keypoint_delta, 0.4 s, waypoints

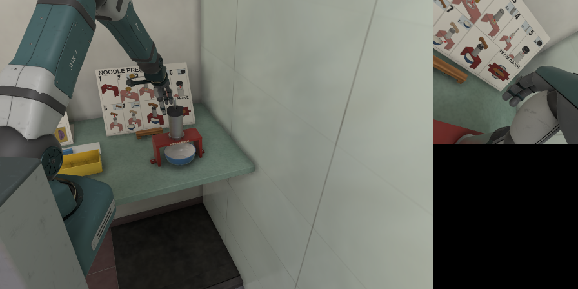R -184 485 1020, 15 99 1, 1 -1 100, 71, tips 17 3 124, 21 89 125, 4 89 125. Base. Camera 1525, 1 54 84, 100 -2 0

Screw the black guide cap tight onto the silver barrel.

R517505476536494508518496499t499501500i500500500m500500500 B500500500
